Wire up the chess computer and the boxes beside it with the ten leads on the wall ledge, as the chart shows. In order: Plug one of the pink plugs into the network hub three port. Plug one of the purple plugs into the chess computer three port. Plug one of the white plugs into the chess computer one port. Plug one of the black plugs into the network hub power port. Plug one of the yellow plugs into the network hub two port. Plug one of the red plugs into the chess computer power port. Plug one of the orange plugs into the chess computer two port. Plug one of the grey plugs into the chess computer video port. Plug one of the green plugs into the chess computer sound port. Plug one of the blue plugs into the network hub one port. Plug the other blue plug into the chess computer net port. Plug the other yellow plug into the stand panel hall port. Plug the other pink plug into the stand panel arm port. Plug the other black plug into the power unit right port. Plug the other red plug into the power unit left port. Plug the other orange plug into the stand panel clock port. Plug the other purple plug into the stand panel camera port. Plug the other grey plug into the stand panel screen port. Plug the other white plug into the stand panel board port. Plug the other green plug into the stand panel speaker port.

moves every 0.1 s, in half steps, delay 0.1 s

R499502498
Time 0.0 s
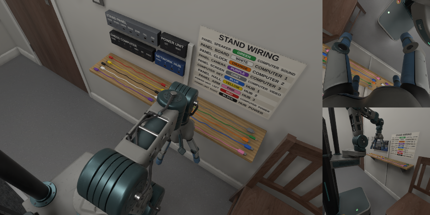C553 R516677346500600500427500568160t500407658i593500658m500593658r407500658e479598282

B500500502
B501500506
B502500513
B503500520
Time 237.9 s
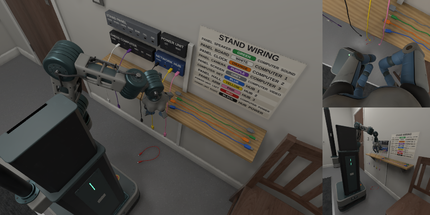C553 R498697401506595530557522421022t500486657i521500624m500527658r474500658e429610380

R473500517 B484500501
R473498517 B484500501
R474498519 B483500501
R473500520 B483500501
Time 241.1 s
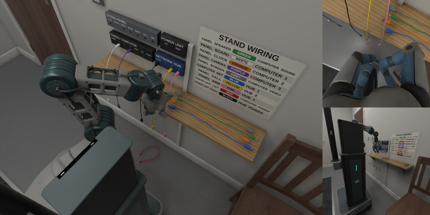C553 R498697401506595530557522421022t500486657i521500624m500527658r474500658e431608362

R491500505 B495500500
R494500505 B496500500
R494500505 B497500500
B498500500
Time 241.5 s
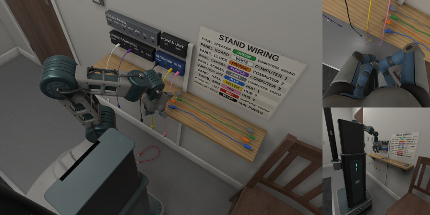C553 R498697401506595530557522421022t500486657i521500624m500527658r474500658e432609361

R497500500 B498500500
hold
hold
hold
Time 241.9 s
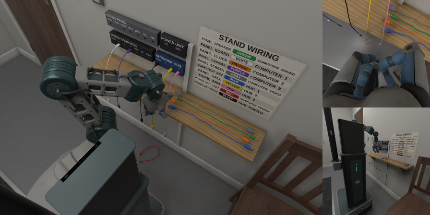C553 R498697400506595530557522421022t500486657i521500624m500527658r474500658e432609361

hold
R494506499498494501500
R487512500497486500500
R477522501494476499500
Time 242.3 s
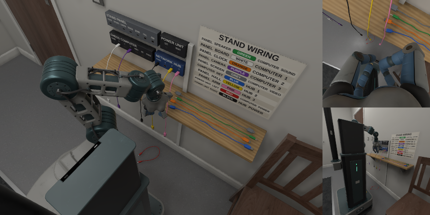C553 R497698400504595530561521423022t500486657i521500624m500527658r474500658e432609361

R466530503493466501500
R454538502490454501500
R450544500486448499500
R449548504487446497500
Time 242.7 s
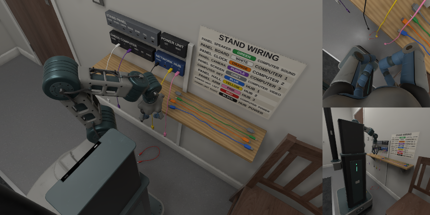C553 R488706400496597523582516445022t500486657i521500624m500527658r474500658e433608360

R450550508490446498500e500494531
R454550510492444496500e497494552
R453550516492444496500e500496552
R457548517495444497500e506498545
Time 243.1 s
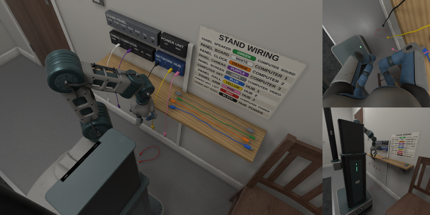C553 R477717403491599513598512482022t500486657i521500624m500527658r474500658e434607369

R461548519496444495500e513500541
R461550522496444495500e516504541
R463552521496444495500e516508541
R463550521498446494500e513510544
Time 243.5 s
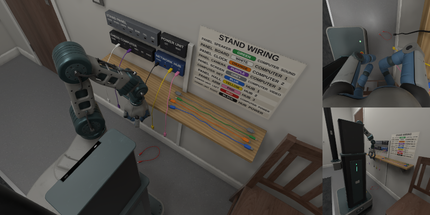C553 R469728407489599506597509523022t500486657i521500624m500527658r474500658e438608378

R464548520499446496500e506512547
R467544517499450496500e500516544
R473538515499458496500e497516537
R482526510500472497500e496512524
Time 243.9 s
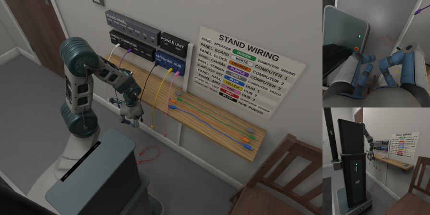C553 R462738411491600502582507557022t500486657i521500624m500527658r474500658e439611387

R487516506500482497500
hold
R498502501
R500500500500500500500
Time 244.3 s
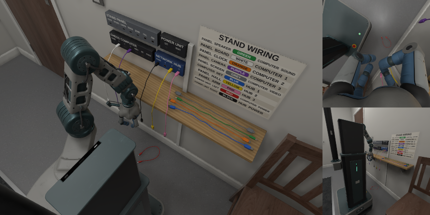C553 R461740411492600501577506563022t500486657i521500624m500527658r474500658e438612389

hold
hold
R502504499
R502510499e501510502
R500516500e497518500
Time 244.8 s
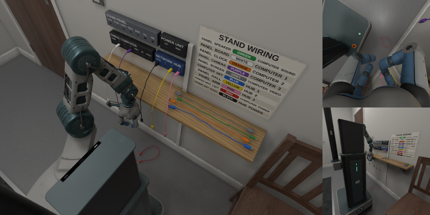C553 R461741411492600501577506563022t500486657i521500624m500527658r474500658e439613389

R498522501e496524498
R500528500e499530498
R500534500e499536498
R500540500e500540500
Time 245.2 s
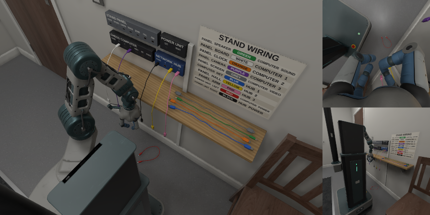C553 R461747411492600501577506563022t500486657i521500624m500527658r474500658e439619389

R500546500e503544503
R500552500e508546506
R500552500e508546506
R500544500e501542502
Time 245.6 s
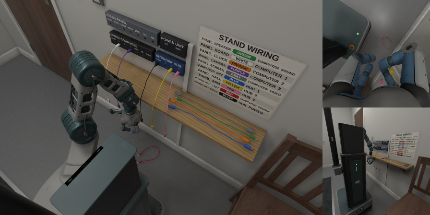C553 R461758411491600501577506563022t500486657i521500624m500527658r474500658e440629390

R500538500e499540498
R500538500e499540498
R500540500e500542500
R500542500e500542500
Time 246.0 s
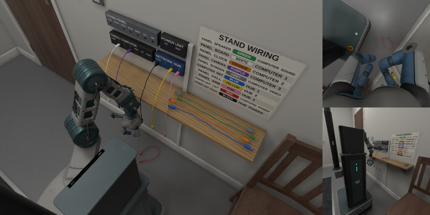C553 R461766411492600501577506563022t500486657i521500624m500527658r474500658e440636390

R500544500e501542502
R500540500e500542500
R500538500e497540497
R499542498e499542498
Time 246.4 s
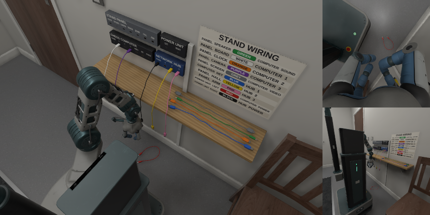C553 R461775411492600501577506563022t500486657i521500624m500527658r474500658e440645390

R500542500e499542498
R500542500e500544500
R500542500e500542500
R500544500e501544502
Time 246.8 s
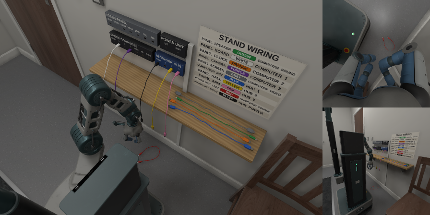C553 R461785411492600501577506563022t500486657i521500624m500527658r474500658e440656390

R500542500e500542500
R500540500e500542500
R500540500e500540500
R500540500e500542500
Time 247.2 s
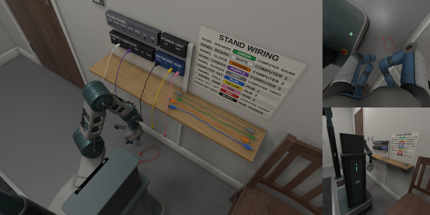C553 R461794411492600501577506563022t500486657i521500624m500527658r474500658e440665390

R500540500e499542498
R500542500e500544500
R500542500e500542500
R500542500e501542502
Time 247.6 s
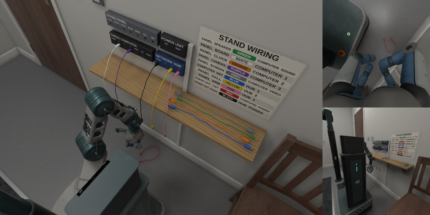C553 R461803411492600501577506563022t500486657i521500624m500527658r474500658e440674390

R500540500e500540500
R500538500e499540498
R500540500e499542498
R500542500e499544498
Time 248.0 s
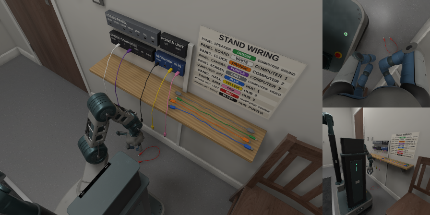C553 R461812411492600501577506563022t500486657i521500624m500527658r474500658e440683390

R500544500e500546500
R500546500e501546502
R500546500e501546502
R500544500e500544500
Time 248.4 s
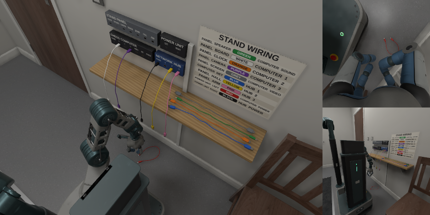C553 R461822411492600501577506563022t500486657i521500624m500527658r474500658e440693390

R500542500e500544500
R500542500e500542500
R500540500e499542498
R500540500e499542498
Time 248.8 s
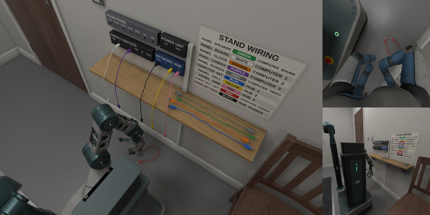C553 R461831411492600501577506563022t500486657i521500624m500527658r474500658e440702390

R500540500e496542498
R500536500e493540495
R500528500e492534494
R500520500e495524497
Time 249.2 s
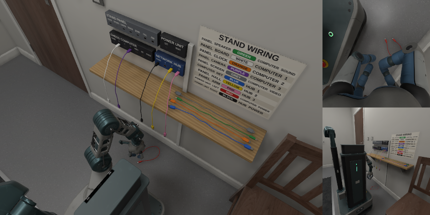C553 R461838411492600501577506563022t500486657i521500624m500527658r474500658e439708390

R500514500e500516500
R500510500e501508502
hold
hold
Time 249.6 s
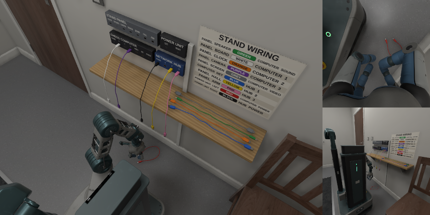C553 R461840411492600501577506563022t500486657i521500624m500527658r474500658e438712389

hold
R500504500
R500518500e501518502
R500534500e500534500
R499548498e504546502
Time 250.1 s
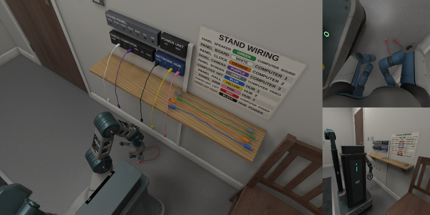C553 R461844411492600501577506563022t500486657i521500624m500527658r474500658e439716390

R500552500e508548506
R500548500e507544505
R500540500e500540500
R500532500e493538495
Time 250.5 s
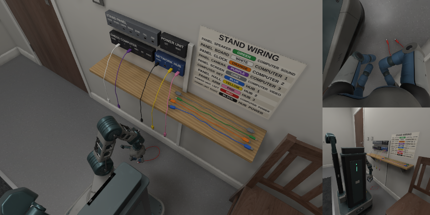C553 R461854411492600501577506563022t500486657i521500624m500527658r474500658e440725390

R500518500e488526492
hold
hold
R500502500
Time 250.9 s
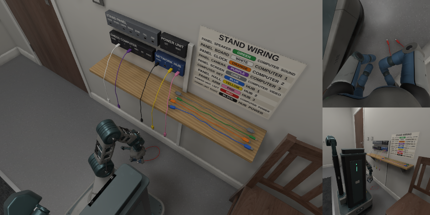C553 R461856411492600501577506563022t500486657i521500624m500527658r474500658e438729389

hold
hold
R501508504500498503500
R502520509501496504500e516518516
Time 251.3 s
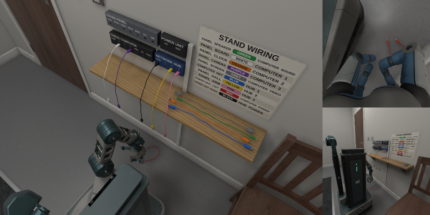C553 R461857412491600501577507564022t500486657i521500624m500527658r474500658e439729390

R506540516501494507500e536530530
R509558526501490510500e563544544
R514576535500486513500e587560558
R515588540500484516500
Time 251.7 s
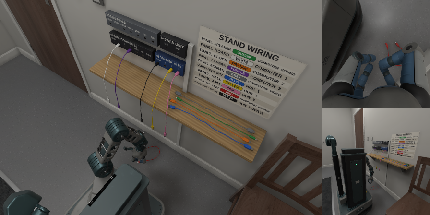C553 R463869417483599500571512569022t500486657i521500624m500527658r474500658e452738399

R515592542500484518500
R513588541501486520500
R514580538501488523500
R515574534499488524500
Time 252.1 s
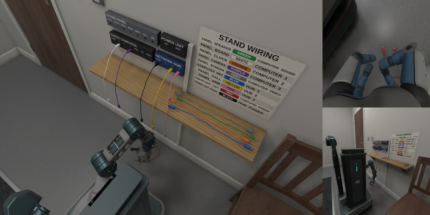C553 R465888425468595496561523576022t500486657i521500624m500527658r474500658e469758410

R515570534499488524500
R515568534498488525500
R514562530498490523500
R512556527498492520500
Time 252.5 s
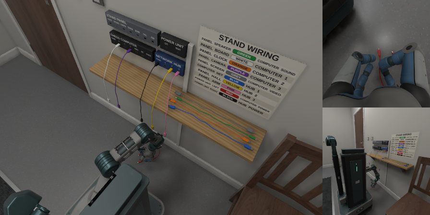C553 R468902432452587490548535580022t500486657i521500624m500527658r474500658e479781414

R509542521499494514500
R506528513501496510500
R504514507501498504500
hold
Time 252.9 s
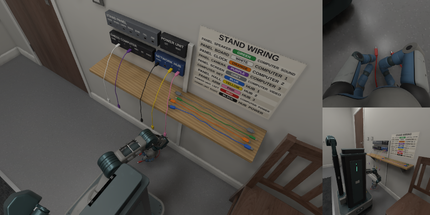C553 R469908435445583488542540581022t500486657i521500624m500527658r474500658e482793414

hold
hold
hold
R490504498498498507500
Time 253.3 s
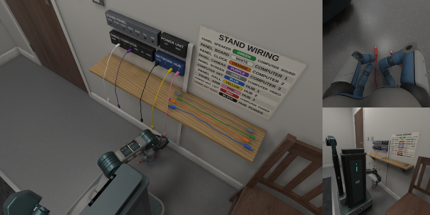C553 R469909435445583488542540582022t500486657i521500624m500527658r474500658e482794414

R478512495497498515500
R464520494496498524500
R457526492495496528500
R465530490494496521500
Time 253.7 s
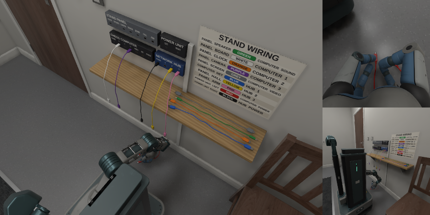C553 R462912434434573484533548581022t500486657i521500624m500527658r474500658e483808412

R480530491496498511500
R489524496
R495518497
R499512498e507526484
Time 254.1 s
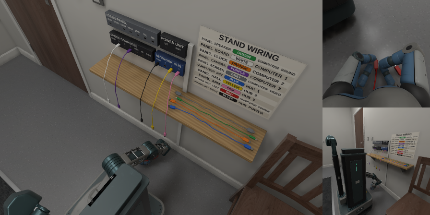C553 R459917433431570481530551581021t500486657i521500624m500526657r474500658e483821407

Re510518487
R499506498r498500500
Rm500505501r495500501
Rm500507502r493500502
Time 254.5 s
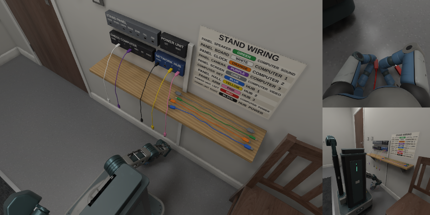C553 R459918433430569482530551581019t500486657i521500624m500524656r476500656e484823406

Rm500509503r491500503
Rm500494501r506500501
Rm500493500r507500500
Rm500494500r506500500
Rm500499501r501500501
Rm499500501r500501501
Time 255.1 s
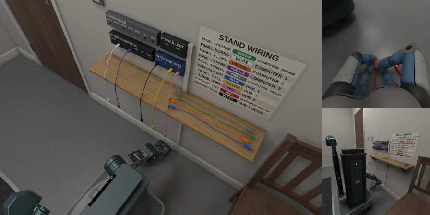C553 R459918433430570482530551581015t500486657i521500624m500520658r480500658e484823405

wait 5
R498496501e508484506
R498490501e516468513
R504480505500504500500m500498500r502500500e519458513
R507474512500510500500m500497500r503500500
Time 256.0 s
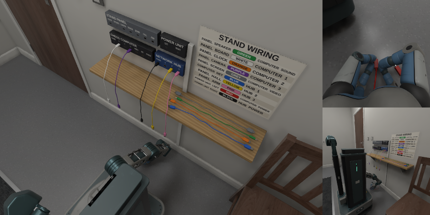C553 R459917433430569482530551581016t500486657i521500624m500520658r479500658e485820407

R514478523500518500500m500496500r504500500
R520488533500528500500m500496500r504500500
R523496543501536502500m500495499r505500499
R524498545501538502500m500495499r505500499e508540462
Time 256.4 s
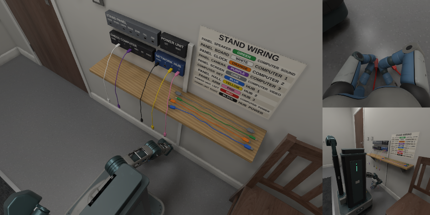C553 R462913439429570494543551574015t500486657i521500624m500519660r480500660e488818405

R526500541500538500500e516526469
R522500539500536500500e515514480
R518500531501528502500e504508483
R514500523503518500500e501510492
